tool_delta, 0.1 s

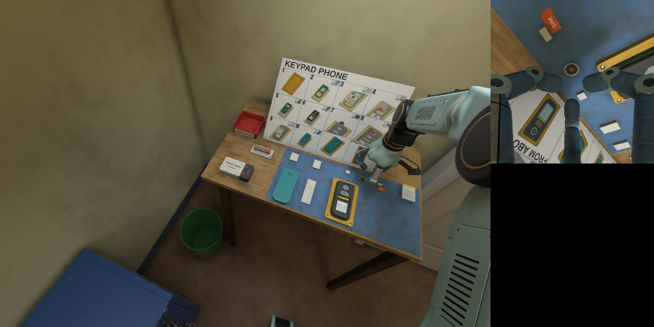R 414 642 418, 0 100 0, -99 0 -11, 26, tips 0 -21 133, 18 11 133, -18 10 133. Base. Camera 693, 0 82 58, 100 0 0

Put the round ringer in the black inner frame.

R499500500500499499499t500499500i500500500m500500500 B500500500
